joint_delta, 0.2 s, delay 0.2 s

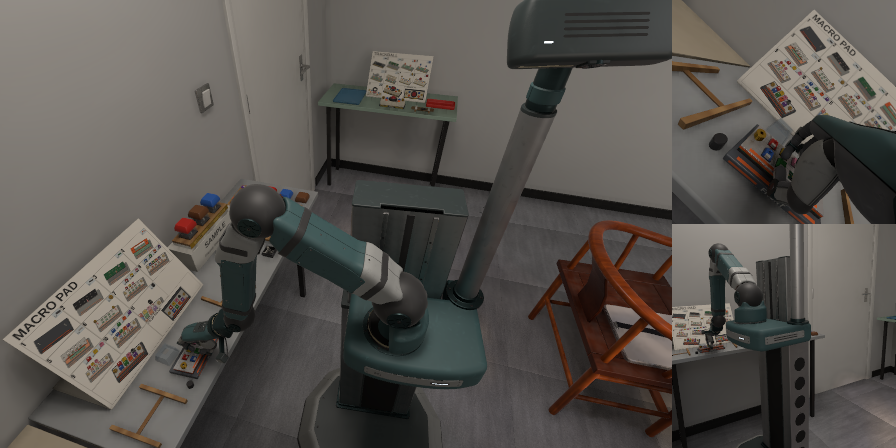R joints 90 48 122 -38 3, 77 -525 774, 3 -19 -98, -4 -98 19, 6, tips 18 32 107, 19 61 108, 6 45 63. Torso joints 617. Base. Camera 520 -67 1691, -75 -11 -65, -15 99 1

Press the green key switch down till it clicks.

R500476501556498501t500500500i499501500m500499509
